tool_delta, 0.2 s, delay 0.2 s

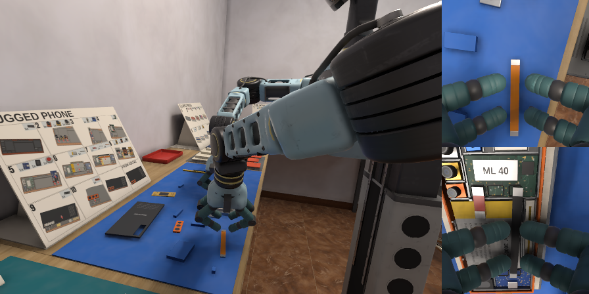R 9 314 729, 0 100 0, -97 0 24, 7, tips 19 -12 109, 19 12 108, -19 12 109, -19 -12 109. L 26 296 511, 0 95 30, 100 0 -2, 15, tips 19 15 109, 19 -15 109, -19 -16 109, -19 16 109. Base. Camera 326, 1 21 98, 100 -6 0

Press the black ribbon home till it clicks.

R501500502500500500493t500505500i500496500m500495500r500505500 L500500500500500500501t500500500i500500500m500500500r500499499 B500500500
